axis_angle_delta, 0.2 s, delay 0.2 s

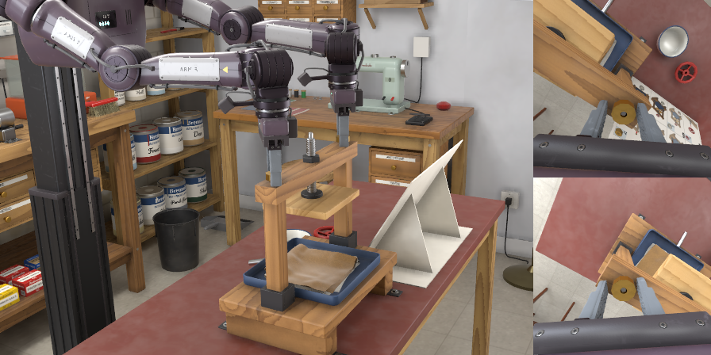R 665 -167 1087, 0 0 -100, -59 81 0, 41. L 668 146 1086, 0 0 -100, -50 86 0, 41. Base. Camera 1296 -1240 1476, -49 82 -30, 86 51 -4

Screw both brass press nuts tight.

right position: -0.1 -0.1 0.1; rotation: 0.01 -0.01 1.00 54.5
left position: -0.2 -0.1 0.0; rotation: 0.00 -0.01 1.00 54.7
base: 0.0 0.0 0.0
